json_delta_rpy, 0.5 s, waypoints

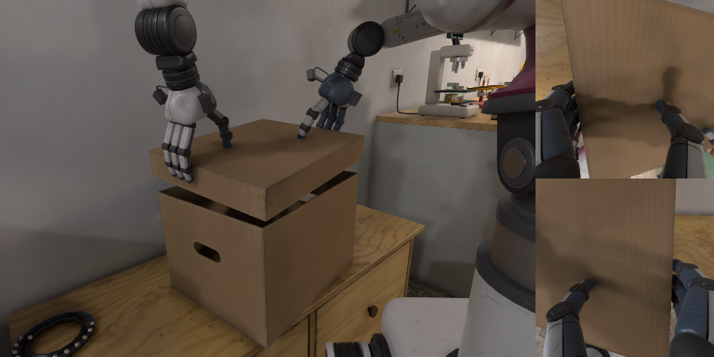R 479 249 361, 4 47 -88, 86 -47 -21, 107, tips 0 -54 147, 23 70 145, 0 70 145, -23 71 145. L 314 475 350, 33 -12 -94, 75 -57 34, 107, tips 0 55 147, 23 -70 145, 0 -70 145, -23 -70 145. Camera -296 308 492, 95 7 -31, 7 -100 -3

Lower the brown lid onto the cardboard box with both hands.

{"right": {"position": {"x": -6.0, "y": 7.3, "z": -30.2}, "rotation": {"roll": 0.9, "pitch": 0.3, "yaw": 1.0}, "grip": 0.73, "thumb": {"thumb_x": 0.0, "thumb_y": 1.0, "thumb_z": 0.0}, "index": {"index_x": 0.0, "index_y": -11.9, "index_z": 3.0}, "middle": {"middle_x": 0.0, "middle_y": -12.4, "middle_z": 3.0}, "ring": {"ring_x": 0.0, "ring_y": -13.4, "ring_z": 3.1}}, "left": {"position": {"x": 6.2, "y": -1.4, "z": -27.1}, "rotation": {"roll": 0.2, "pitch": 0.2, "yaw": -0.4}, "grip": 0.73, "thumb": {"thumb_x": 0.0, "thumb_y": -2.5, "thumb_z": 1.0}, "index": {"index_x": 0.0, "index_y": 13.1, "index_z": 3.1}, "middle": {"middle_x": 0.0, "middle_y": 13.0, "middle_z": 3.0}, "ring": {"ring_x": 0.0, "ring_y": 12.0, "ring_z": 3.0}}}
